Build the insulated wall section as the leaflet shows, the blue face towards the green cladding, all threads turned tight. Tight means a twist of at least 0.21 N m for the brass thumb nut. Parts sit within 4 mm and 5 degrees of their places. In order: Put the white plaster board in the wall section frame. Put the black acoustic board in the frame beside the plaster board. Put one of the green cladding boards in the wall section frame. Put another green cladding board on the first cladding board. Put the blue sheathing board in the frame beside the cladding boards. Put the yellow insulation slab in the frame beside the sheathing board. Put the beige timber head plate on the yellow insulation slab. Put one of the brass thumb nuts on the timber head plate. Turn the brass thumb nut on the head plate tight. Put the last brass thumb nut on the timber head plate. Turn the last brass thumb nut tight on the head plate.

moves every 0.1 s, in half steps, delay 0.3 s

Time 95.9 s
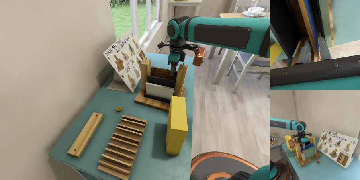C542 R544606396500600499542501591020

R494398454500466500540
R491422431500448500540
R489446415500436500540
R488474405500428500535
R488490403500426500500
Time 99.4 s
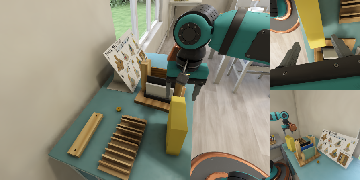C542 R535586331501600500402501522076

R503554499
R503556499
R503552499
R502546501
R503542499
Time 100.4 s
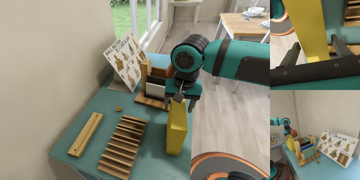C542 R535605331500600500402500522076

R501498498500500500469
hold
hold
hold
R503498499
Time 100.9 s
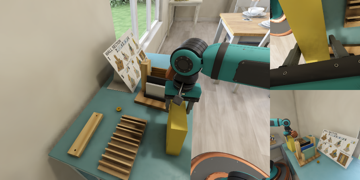C542 R535606331500600500402500522052

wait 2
R502482501500498500500
R501460503500496500500
R498430515500490500500
R495408530500482500500
R494398548500472500500
R492394558500464500500
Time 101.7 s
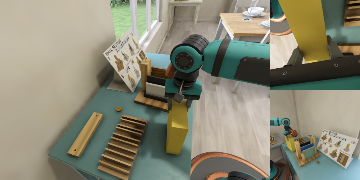C542 R535600332500600500402500520052

R489396566500460500500
R489398571500456500500
R488402575500454500500
R489406578500452500500
R488408580500452500500
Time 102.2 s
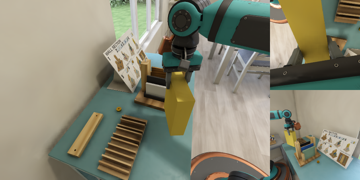C542 R532579344500600499400500494052

R488408580500452500500
R488408580500452500500
R488410580500452500500
R488410580500450500500
R487412581500450500500
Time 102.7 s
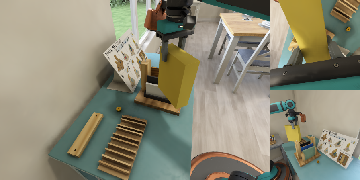C542 R530559361500600499409500459052

R486414583500448500500
R486420586500448500500
R486436590500444500500
R485458592500444500500
R486506579500452500500
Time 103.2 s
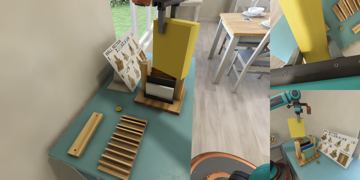C542 R526540379500600499430500428052

R490548557501464498500
R495566530503478499500
R500558512
R502534501
R501514498500500500500
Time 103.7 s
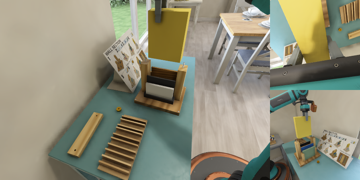C542 R524542395501600499457500410052

hold
hold
hold
hold
hold
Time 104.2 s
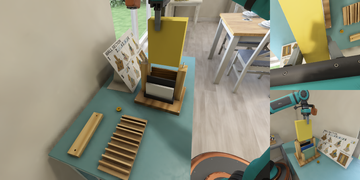C542 R524547396501600500458500409052

hold
R500496496
hold
R501496494
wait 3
R498504496
R497512498
R497518498
R499518497
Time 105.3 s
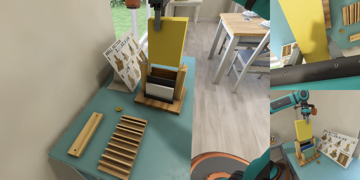C542 R523547395501600500458500409052

R500512496
hold
hold
hold
R501512498
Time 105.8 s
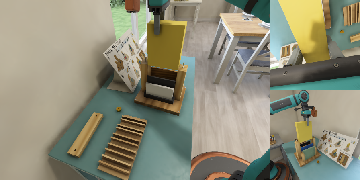C542 R523551395501600500458500409052

R501530498
R502554497
R502572497
R502586497
R502592497
R500596496
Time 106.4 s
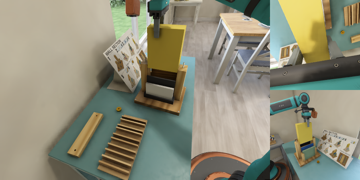C542 R523557395501600500458500409052

R500596496
R499594497
R501590498
R502576497
R502560497
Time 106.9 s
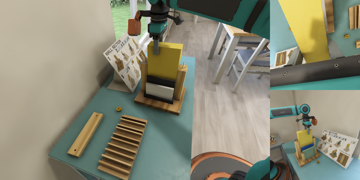C542 R523578395501600500458500409052

R502544497
R501534498
R501532498
R500534496
R502530497
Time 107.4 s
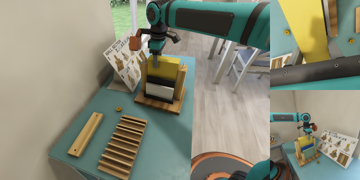C542 R523593395501600500458500409052

R500520496
hold
hold
R501498498
hold
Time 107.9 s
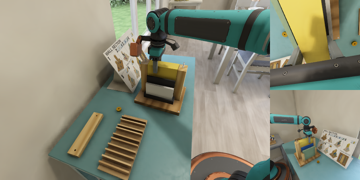C542 R523599395501600500458500409052

hold
R499498497500500500514
hold
hold
hold
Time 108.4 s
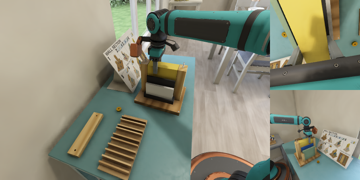C542 R523600395501600500458500409052

hold
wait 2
R502478497
R502456497
R499420494500498500500
R491398492500494500500
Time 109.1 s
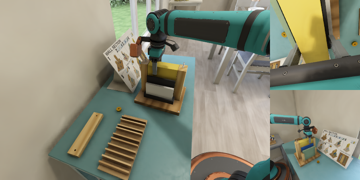C542 R523599395501600500458500409066

R468398475500482500500
R442416457500468500514
R417452441500456500500
R405484433500450500500
R400514430499448502500
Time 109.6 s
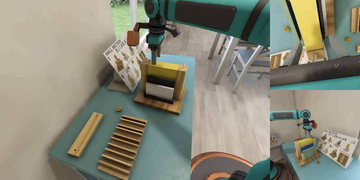C542 R518581392501600500467500406069

R400530430499446502500
R402540431499446502500
R402546431499448502500
R403548432499448502500
R403548432499448502500
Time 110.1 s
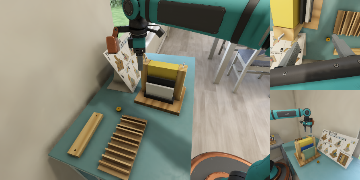C542 R497583378501600500505500400080

R403548432499448502500
R403550432499448502500
R404550431500448500500
R403550432500448500500
R403550432499448502500
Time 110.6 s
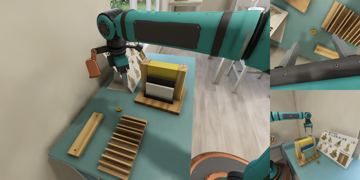C542 R476593364500600500542500409080

R405548433499450502500
R407550434499450502500
R407550434499450502500
R407554434499450502500
R408558435499450502500
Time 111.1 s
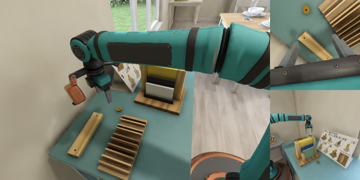C542 R455604350500600501573500432080

R414562441500454500500
R424566448498458499500
R446560462500470500500
R467550474499482502500
R487530487499492502500
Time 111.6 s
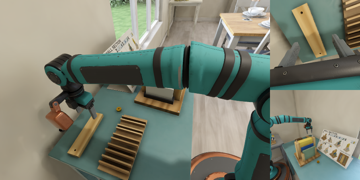C542 R436617337501600500593500462080

hold
hold
hold
R502496501
hold
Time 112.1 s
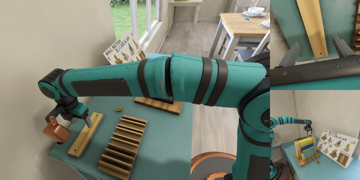C542 R431625334500600500595500470080

hold
hold
R502498504
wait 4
R503512499
R504528498
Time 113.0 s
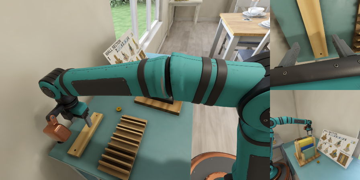C542 R431625334500600500595500470080

R504552498
R504566498
R506574499500498500500
R504570498
R503556499
R503542499
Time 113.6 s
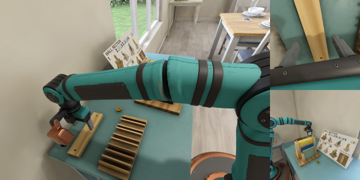C542 R432634334500600500595500470080

R503524499
hold
hold
R502498501500500500460
hold
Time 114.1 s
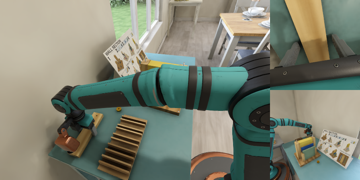C542 R432644334500600500596500471080

hold
hold
hold
hold
R503480499
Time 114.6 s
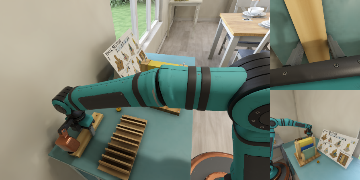C542 R432645334500600500596500471055

R506460501500502500500
R518430509500508500500
R533408518500516500500
R550398529500526500500
R565398539500532500500
R577408546500538500500
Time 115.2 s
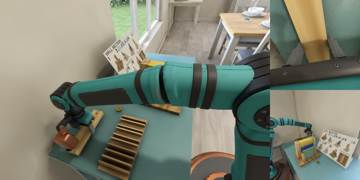C542 R434636335500600500594500467055

R584416550502540501500
R589424551502542501500
R592430553500544500500
R594434554500546500500
R595436555501546498500
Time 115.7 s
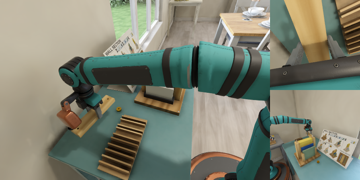C542 R450617345500600500582500443055

R594438554501546498500
R595438555501546498500
R595440555500546500500
R595438555500546500500
R594438554500546500500
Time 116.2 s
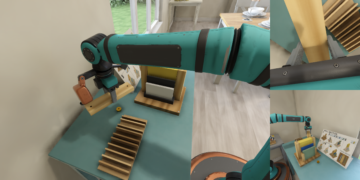C542 R470603357500600500557500418055

R594438554501546498500
R594438554501546498500
R595438555501546498500
R595438555500546500500
R595440555501546498500
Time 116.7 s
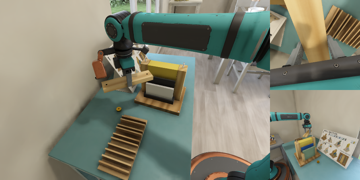C542 R490591369500600499526499403055

R596440553501546498500
R595442555503546499500
R597448556503548499500
R597458556501548498500
R594478554500546500500
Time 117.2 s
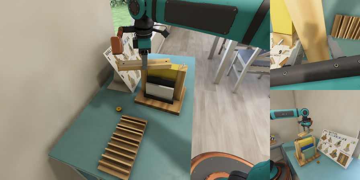C542 R510578381500600499491499400055

R585500549500542500500
R560522533501528498500
R533532516501516498500
R511526505
hold
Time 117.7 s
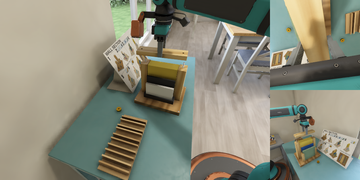C542 R529575392499600499460499408055

hold
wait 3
R500498496
R499498494
hold
hold
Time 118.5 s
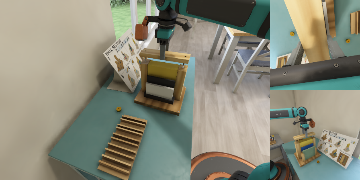C542 R530579393500600500458500409055

hold
R502504497
R502512497
R501516498
R501516498
R501512498
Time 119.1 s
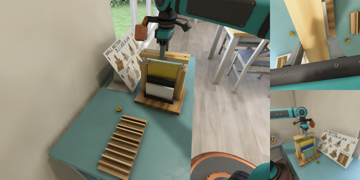C542 R530579392500600500458500409055

hold
hold
hold
R500506496
R500518496
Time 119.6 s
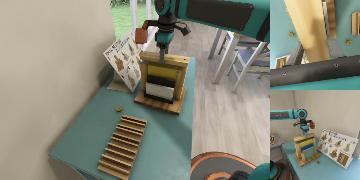C542 R530583392500600500458500409055

R500524496
R501524498
R501518498
R501514498
hold
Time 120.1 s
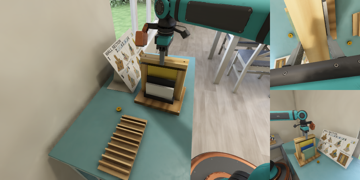C542 R530586392500600500458500409055

hold
hold
R501500498500500500515
hold
hold
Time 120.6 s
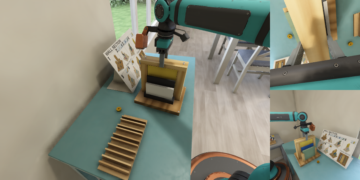C542 R530588392500600500458500409055

hold
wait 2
R500480496
R503462499
R504438517502496501500
R508430540502492501482
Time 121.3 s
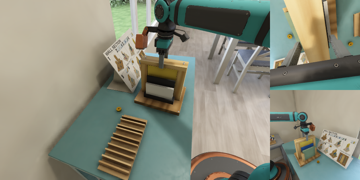C542 R530588392500600500458500409070

R513450574500486500500
R517482601500482500500
R519516616500480500500
R519536616501480498500
R518556606501482498500
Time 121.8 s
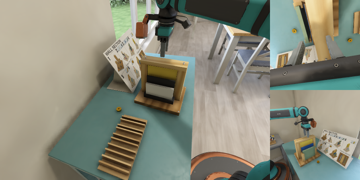C542 R532578403499600500464500407052

R516574595501484498500
R515592578500486500500
R512604564500488500500
R511614547502490501500
R507620535
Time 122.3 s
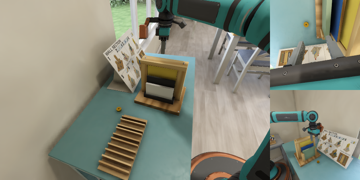C542 R535591426500600499477499403052

R505624522503496499500
R503624514
R502620508500498500500
R502610504500498500500
R503586499
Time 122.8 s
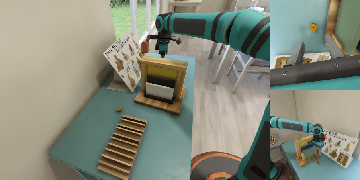C542 R537617434500600500482500402052

R502562497
R500532496
R499514497
hold
R501498498
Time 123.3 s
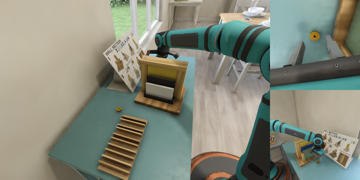C542 R537635434500600500482500402052

hold
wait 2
R501506498500488500500
R500518500502480501500
R500534500502480501500
R500540500
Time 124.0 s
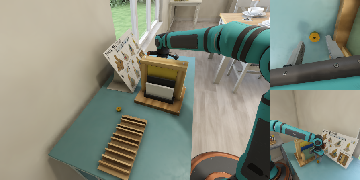C542 R537636434500600500484500401052

R501538498500496500500
R501528498
R501516498
R501506498
hold
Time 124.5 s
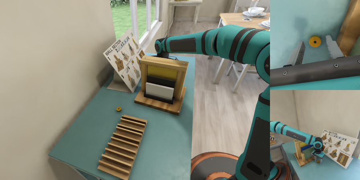C542 R537644435500600500493500400052

R501498498500500500460
hold
hold
hold
hold
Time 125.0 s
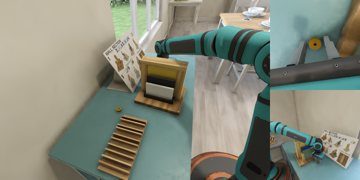C542 R537645435500600500493500400028

hold
R499480497
R499458497
R500424496
R502398497
R502376497500498500500
R500366496500496500500
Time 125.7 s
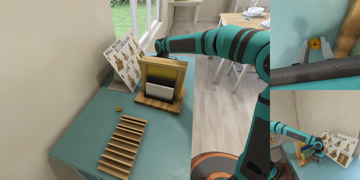C542 R536640435500600500493500400028

R495364492500490500500
R491366487500482500500
R487370483500472500500
R483374478500462500500
R477382469500450500500
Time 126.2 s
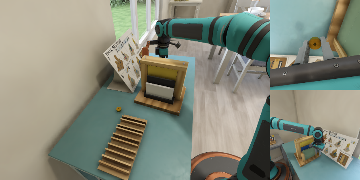C542 R536613434500600500498500400028

R471392463500440500500
R467406458500430500500
R465418454500424500500
R463430451500416500500
R459440448500412500500
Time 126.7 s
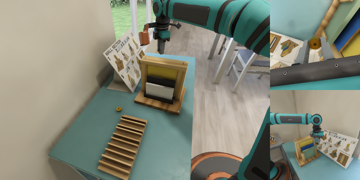C542 R531588428500600500535500406028

R457452447498408499500
R454458445498406499500
R455466444500404500500
R455470444500402500500
R455476444500402500500
